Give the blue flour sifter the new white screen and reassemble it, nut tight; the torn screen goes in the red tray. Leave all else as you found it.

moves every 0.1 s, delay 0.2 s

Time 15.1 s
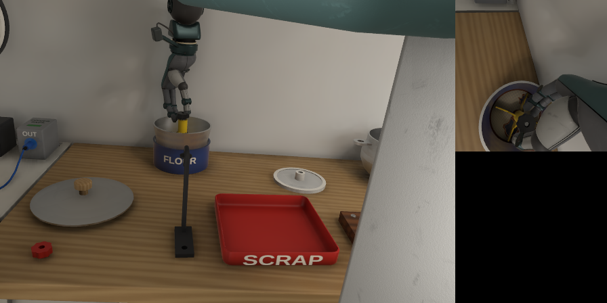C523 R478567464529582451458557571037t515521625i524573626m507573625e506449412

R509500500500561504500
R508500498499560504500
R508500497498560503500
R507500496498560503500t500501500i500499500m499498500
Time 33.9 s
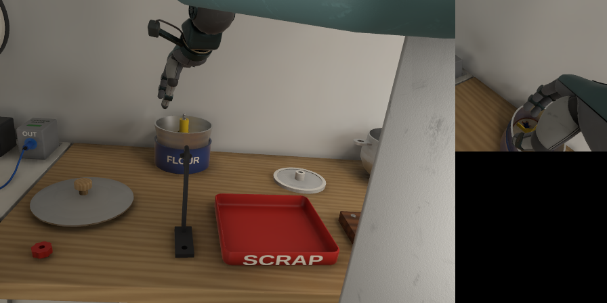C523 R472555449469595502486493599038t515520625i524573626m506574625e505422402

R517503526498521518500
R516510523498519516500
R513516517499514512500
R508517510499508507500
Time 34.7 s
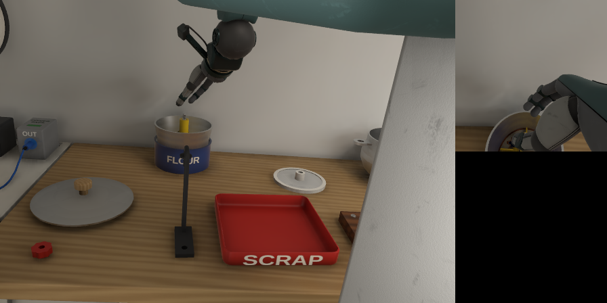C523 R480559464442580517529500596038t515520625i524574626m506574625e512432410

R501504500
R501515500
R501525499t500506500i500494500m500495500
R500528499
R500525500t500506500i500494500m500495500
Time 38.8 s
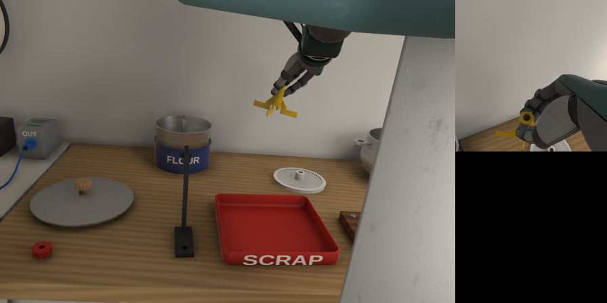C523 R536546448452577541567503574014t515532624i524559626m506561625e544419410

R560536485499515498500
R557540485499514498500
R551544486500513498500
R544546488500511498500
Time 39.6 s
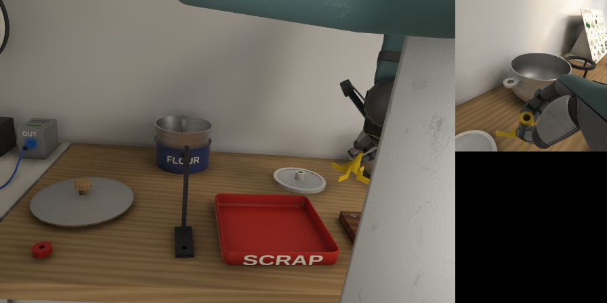C523 R578576436472579554589501545014t515532624i524559626m506561625e577451413

R504514498
R502511499t501512497i499494498m500495498
R501507500t500504499i500498499m500498499
Rt500499500i500501500m500501500
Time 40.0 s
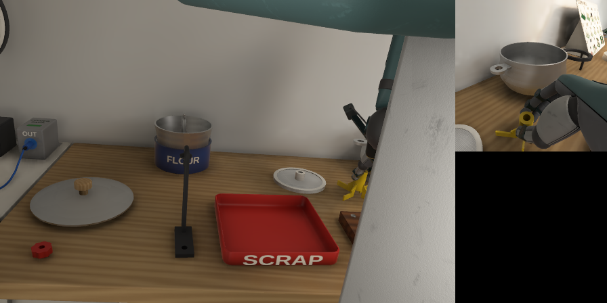C523 R581586434474580555591500543014t515532624i524559626m506561625e580461412

Rt500497500i500503500m500503500
Rt500495500i500505500m500505500
Rt500489500i500513500m500512500
Rt500492500i500511500m500508500
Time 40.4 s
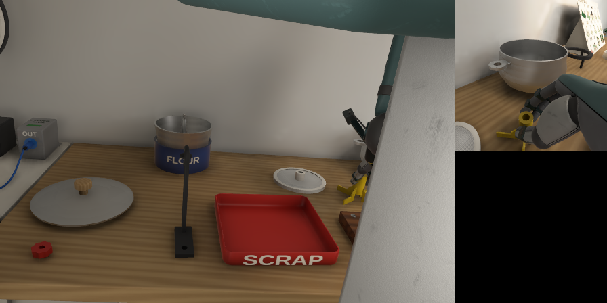C523 R581587434475580555591500542017t515530625i524561626m506563625e580462412

Rt500495500i499507500
hold
hold
hold
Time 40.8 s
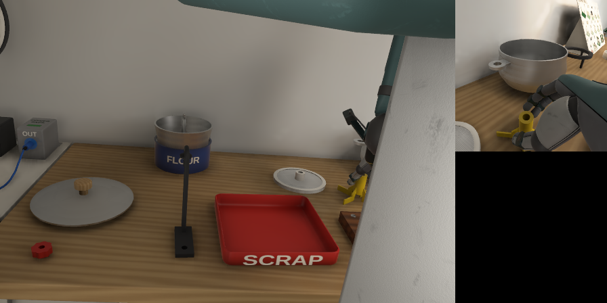C523 R581587434475580555591500542037t515521625i524573626m506572625e580462412

Ri500499500
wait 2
R499486500499499500500
R496471501498497498500
R488458503495490494500
R479453504491484491500
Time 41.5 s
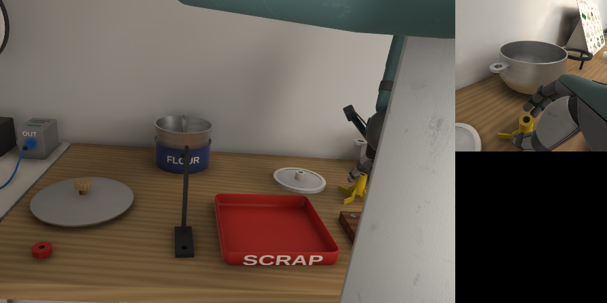C523 R581584434474580554590500543037t515521625i523572626m506572625e580460412

R472456506489479489500
R468464506488476487500t500501500
R467472506489475487500
R467477506489474487500i500499500
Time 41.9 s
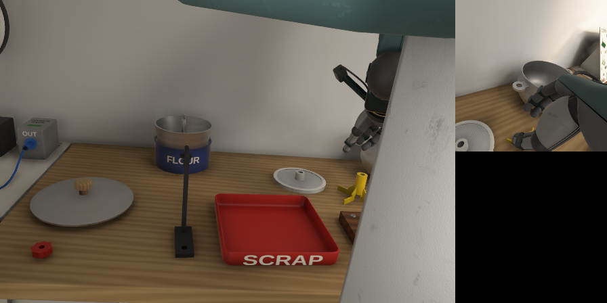C523 R573567436475589537577496563036t515521625i523572626m506572625e574438412

R466481506489474488500t500501500m500499500
R466483506490474488500t500501500m500500501
R466485506491474488500m500499500
R466487505491473488500t500501500i500499500
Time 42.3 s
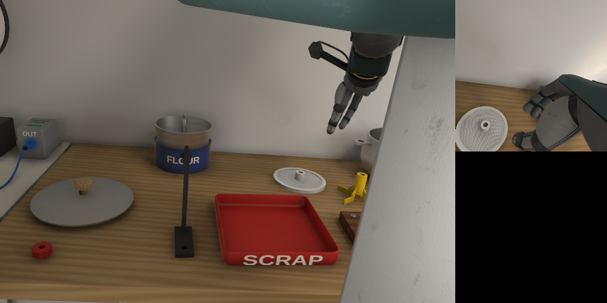C523 R560558437482597513549497587035t515522625i523571626m506572625e562422409

R466489505492473488500m500499500
R466491505492473489500t500501500
R466492505493473489500m500499500
R466493504493473489500t500501500i500499500
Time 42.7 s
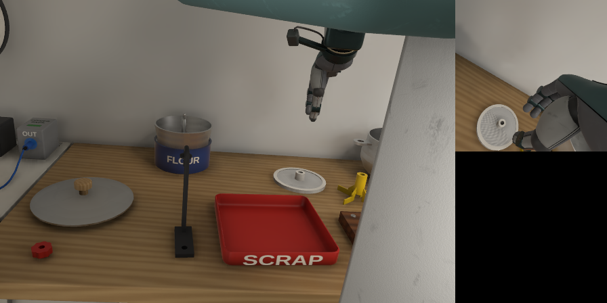C523 R548553439497600497512503599033t515523625i523570626m506571625e550412406

R467493503494472489500i501500500m500499500
R467495503494472489500t500502500i500499500
R467495503495472490500t500501500m500499500
R466497502495472490500
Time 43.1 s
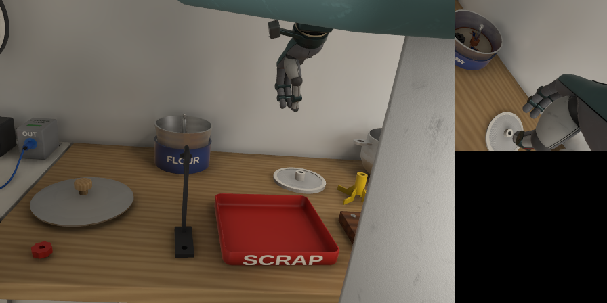C523 R536550441516598489475514596032t516523625i524570626m506570625e540408403

R466497502495472490500
R467498501495472490500
R468498501495472491500
R468499501496472491500
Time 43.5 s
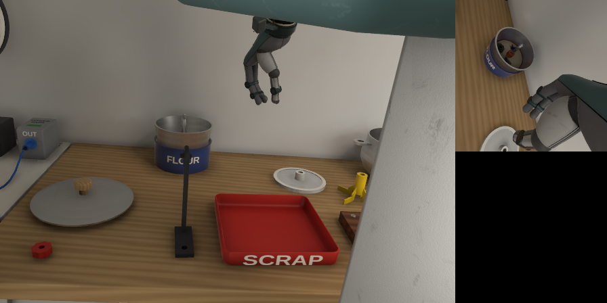C523 R524549443534594492443527577030t516524625i523569626m506570625e531407401

R468500501496472491500
R468501501496471491500
R468502500496471492500
R469502500496471492500
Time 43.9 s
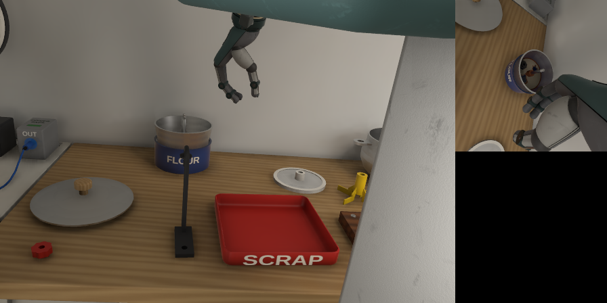C523 R512548444547588503422541547030t516524625i523569626m506570625e523408400

R470503500496471492500
R470503501497471493500
R470504501497471493500
R471505500496471493500
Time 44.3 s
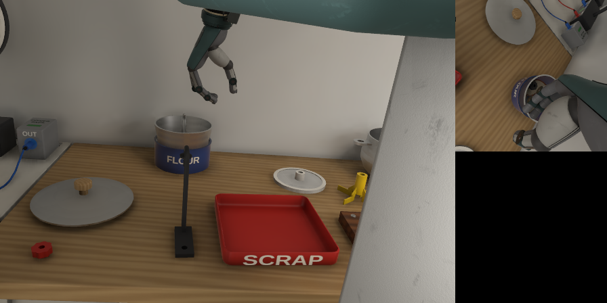C523 R500549445553583519415552509030t516524625i523569626m506570625e514411400

R471506500496471493500
R472507500496471494500
R473509501496471494500
R473511501496470495500
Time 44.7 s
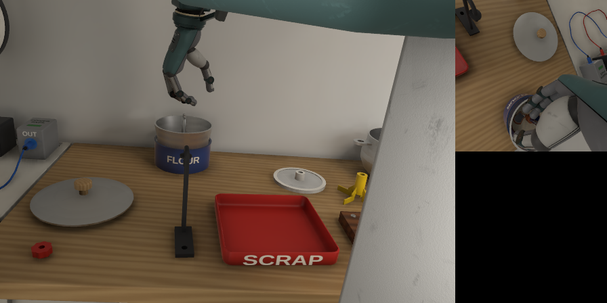C523 R488551447549580535424559472030t516524625i523569626m506570625e507416399

R473515501496470495500
R474518501496472496500
R480522501497478497500
R487522501498485498500
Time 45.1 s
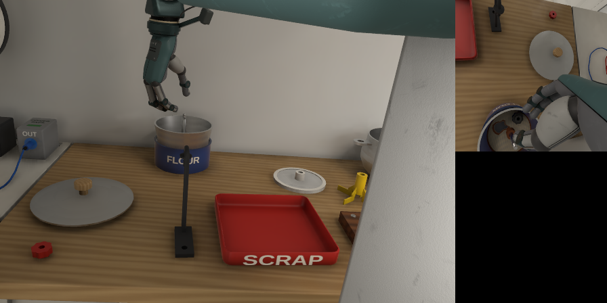C523 R476556448537579549447561441030t516524625i523569626m506570625e499424400

R494515501499493499500
hold
hold
R501500499500500500500
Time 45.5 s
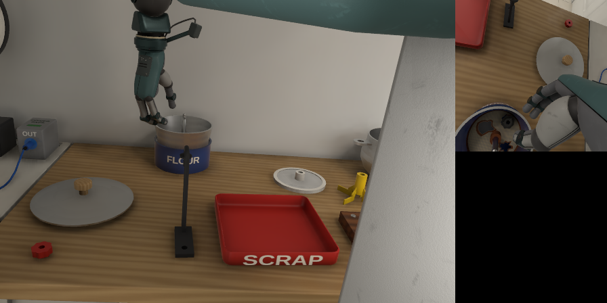C523 R471563449530580552461560430030t516524625i523569626m506570625e495433401

R501501500
R501508500
R501516500t499505500i500495500m500495500
R500521499
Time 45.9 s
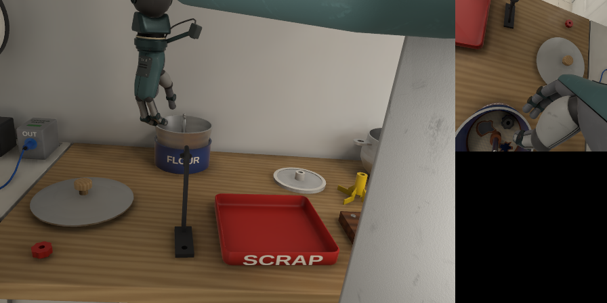C523 R471564449530580552461560430030t516524625i523569626m506570625e495433401

R500521499t500505500i500494500m500495500
R500520500t500505500i500494500m500495500
R500518500t500505500i500494500m500495500
R500511500t500505500i500494500m500495500
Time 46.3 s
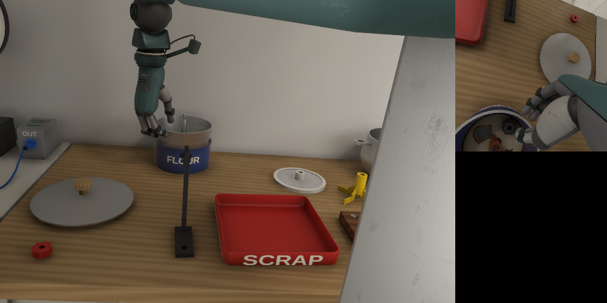C523 R471572449530580552461560430020t515529625i523564626m506565625e494439402

R500504500t500505500i500494500m500495500
Rt500505500i500494500m500495500
Rt500505500i500494500m500495500
Rt500505500i500495500m500495500
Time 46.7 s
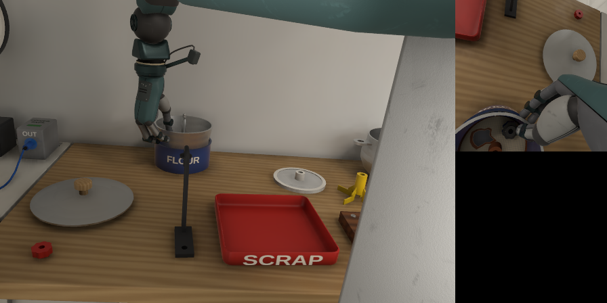C523 R471576449530580552461560430008t515535625i524556626m506559625e493444403

Rt500501500i500498500m500495500
Rt500505498i499496498m500499499
Rt501511496i498493497m500497498
Rt502518493i498493496m499496496
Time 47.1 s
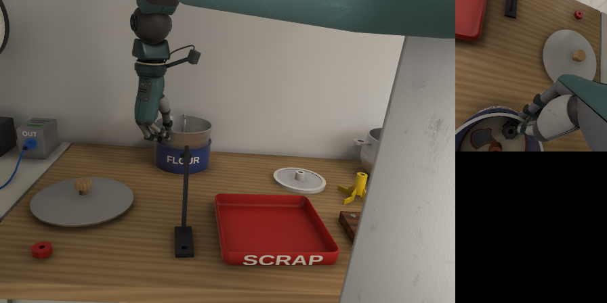C523 R471576449530580552461560430002t515536625i524553626m506553626e493443403

Rt502518493m499495497
Ri499493497
Ri498491497m500495498
Rt502514495i498491497
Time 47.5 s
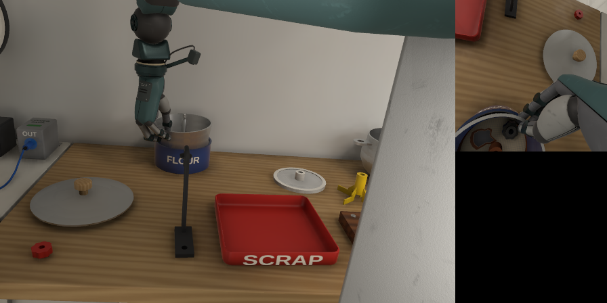C523 R471576449530580552461560430000t515539624i523552626m506553624e493444403

R500499500
R500497500
R500494500
R500485500
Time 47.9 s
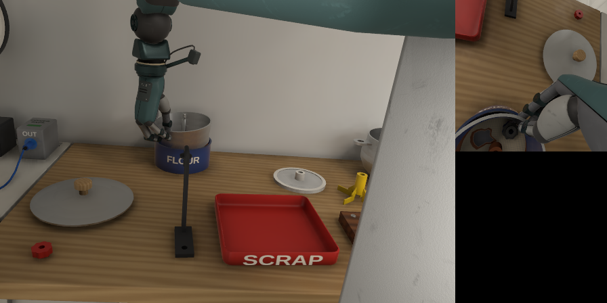C523 R471576449530580552461560430000t515539624i524552626m506553624e493444403

R500475500
R500464500t502513496i498493497m500496498
R500460499t502514495i498492497m500495498
R500463500t502515494
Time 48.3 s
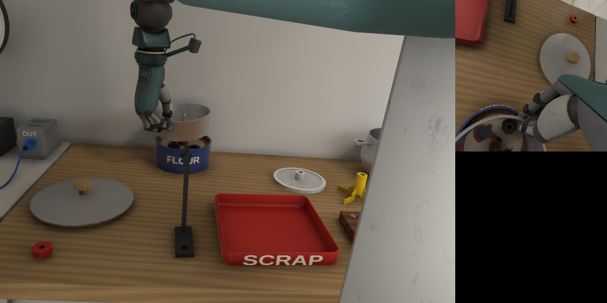C523 R471569449530580552461560430000t515539624i524551626m506553625e494439402

R500471500
R500483500i497492496
hold
hold
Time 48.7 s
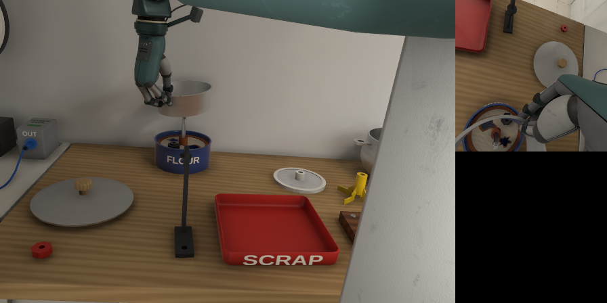C523 R471555449530580552461560430000t515539624i524552626m507554625e496427399

hold
R506490498
R513481494501502500500
R527481488501504501500
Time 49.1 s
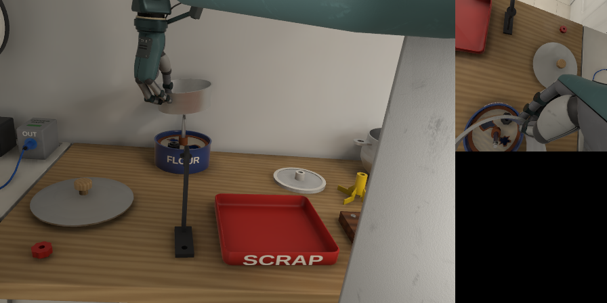C523 R471554448530580552461560430000t515539624i523552625m507554625e496426399

R540491482501506500500
R549509478501507500500
R551526477501508500500t504515495m499494497
R546542479501507500500
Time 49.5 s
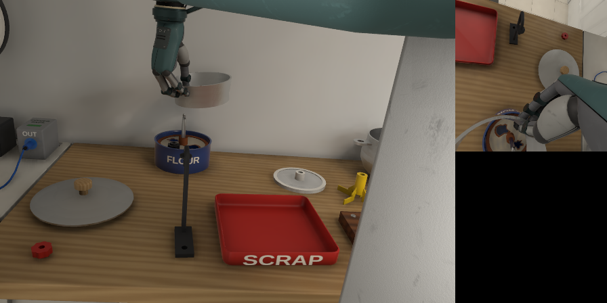C523 R484549442532580551456561434000t514539624i523552625m507554625e501416397

R537551484500505500500
R526557488500504500500
R517556492
R510547495
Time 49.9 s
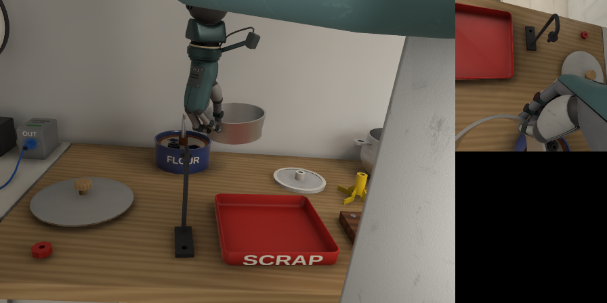C523 R501567434536579549450561438000t515539624i523552625m506553625e506422403

R505535497501501500500
R502524499
R501517499
R501513500
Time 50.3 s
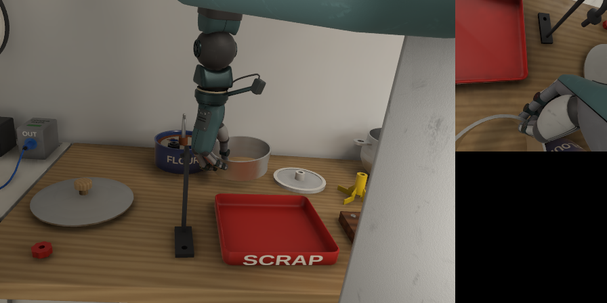C523 R505585432537579548449561439000t515539624i523552625m506553625e506438409

R501511500t502511496i499494498m500496498
R500507500t501504499i500498499m500499499
Rt500499500i500501500m500502500
Rt500498500i500504500m500504501
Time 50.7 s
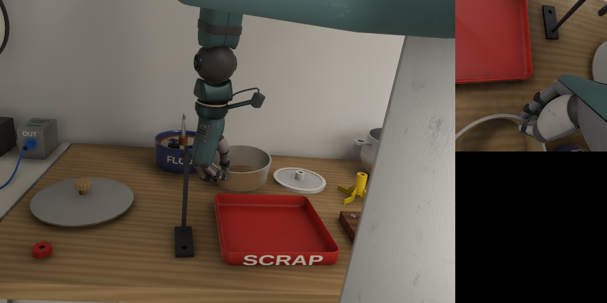C523 R505590432537579548449561440000t515539624i523551625m506553624e505444410

Rt500496500i500506501m500506501
Rt500487499i500518500m500513501
Rt500487500
Rt500492500i500510500
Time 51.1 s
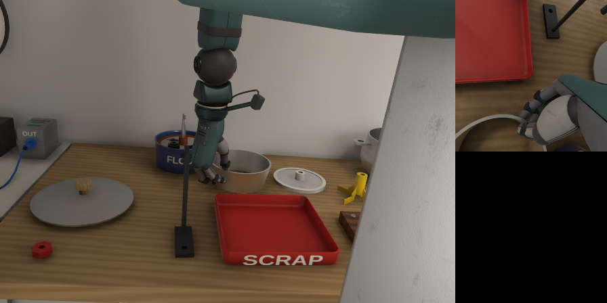C523 R505590432537579548449561440007t515535625i523556626m506557625e505445411

Rm500504500
hold
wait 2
R499487501500502500500
R497473503501505501500t500499500m500501500
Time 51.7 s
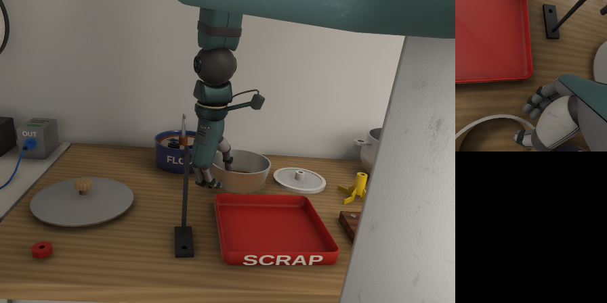C523 R505590432537579548449561440029t515525624i523569626m506568625e505445411

R491463506504513503500
R486461509506521505500t500498500i500502500m500502500
R482467512507526507500t500499500
R482475514507527508500t500498500i500502500m500502500
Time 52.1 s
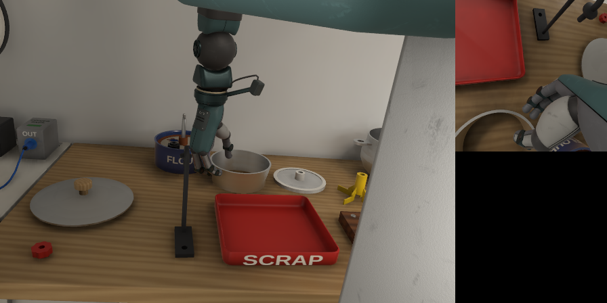C523 R503581433540579547443562446030t515524624i523569626m506569625e505436409

R482482514507527510500
R482486514506528511500t500498500i500502500m500502500
R482490514505528511500m500501500
R482492514505527512500
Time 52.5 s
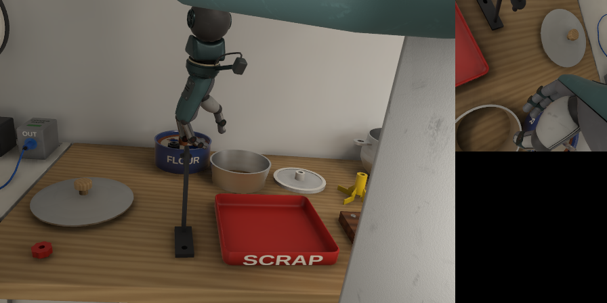C523 R497570438547579539422558477033t515523624i524571626m506571625e505427405

R482494514505526513500
R483496513504526514500
R483498513504526515500
R484500513503526516500
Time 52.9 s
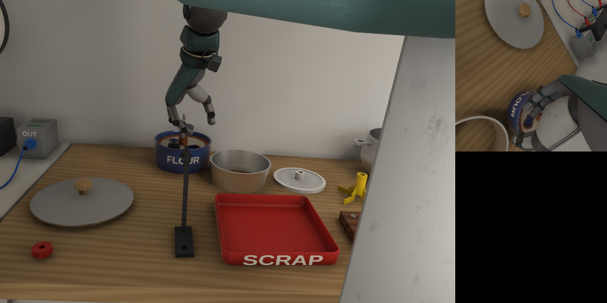C523 R490567444546585526411544514036t515522624i524572626m507572625e505425404

R484503513503525516500
R484505514502524517500
R484508513502524518500
R485512512501523518500
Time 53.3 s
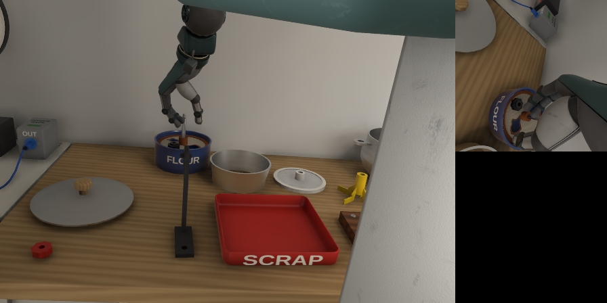C523 R483567449535592516416523549036t515522624i524572626m507572625e504427405

R488516510501518515500
R492518506501512511500
R496513503501506506500
R499505501500502502500
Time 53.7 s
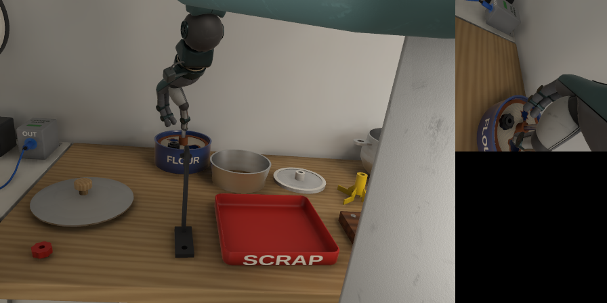C523 R476572454516598510432504573036t515522624i524572626m507572625e503434407

R500500500
hold
R500501500
R500506500
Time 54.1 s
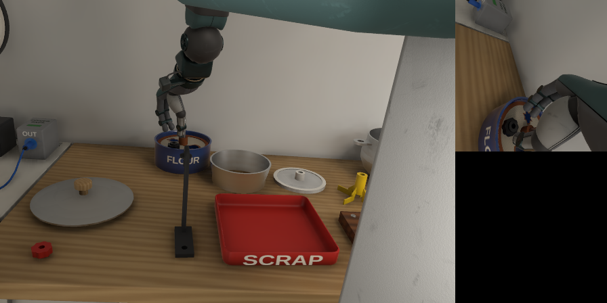C523 R475575455512599510436500577036t515522624i524572626m507572625e503438408

R500511500
R500515500
R500515501t500505500i500494500m500495500
R501514500
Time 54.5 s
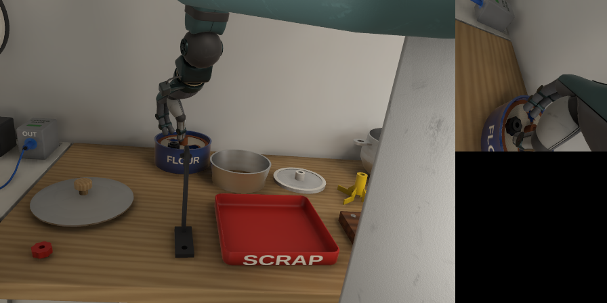C523 R475578455512599510436500577036t515522624i524572626m507572625e503440408

R500512500t500505500i500494500m500495500
R500508500t500505500i500494500m500495500
Rt500499500i500494500m500495500
Rt501502500i500498500m500499500
